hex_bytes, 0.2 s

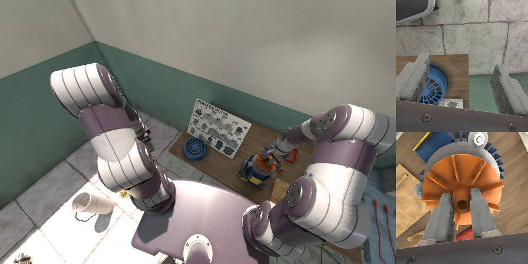R 376 666 282, 0 100 0, -47 0 88, 24. L -274 617 346, 0 100 0, -72 0 69, 80. Base. Camera 914, 0 82 57, 100 0 0

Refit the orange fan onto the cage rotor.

800800871800800800D84800800800800800800262800800800
